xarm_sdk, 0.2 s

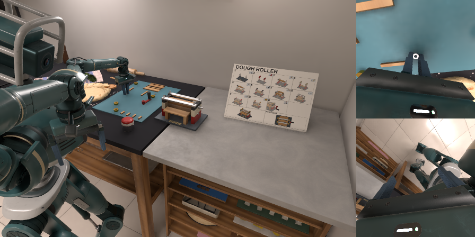R 199 -121 1133, 0 0 -100, -84 -54 0, 110. L 152 749 920, 0 0 -100, -75 -66 0, 14. Base. Camera 469 -648 1573, 2 85 -52, 100 -2 0
right.set_servo_cartesian([199.3, -121.0, 1132.9, 179.7, -0.1, -57.6])
right.set_gripper_position(850)
left.set_servo_cartesian([152.3, 749.1, 920.1, -180.0, 0.3, -48.8])
left.set_gripper_position(110)
base.move(0.0, 0.0, 0.0)

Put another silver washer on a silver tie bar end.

right.set_servo_cartesian([199.3, -120.4, 1133.0, 179.7, -0.2, -57.6])
left.set_servo_cartesian([151.9, 749.9, 929.0, -179.9, 0.5, -48.7])
left.set_gripper_position(84)
